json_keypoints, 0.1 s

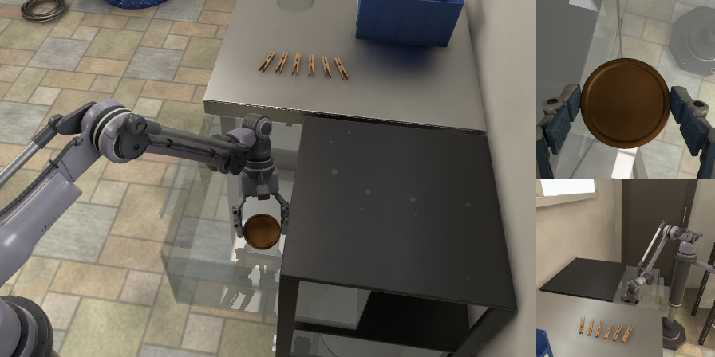R 517 27 711, -26 -42 -87, -86 52 0, 84. Camera 177 -449 1629, 37 50 -78, 81 -59 1
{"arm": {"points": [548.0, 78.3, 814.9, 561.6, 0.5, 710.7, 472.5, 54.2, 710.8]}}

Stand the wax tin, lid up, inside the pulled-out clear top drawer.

{"arm": {"points": [549.4, 77.1, 805.0, 557.9, 2.5, 700.8, 479.5, 49.7, 700.8]}}
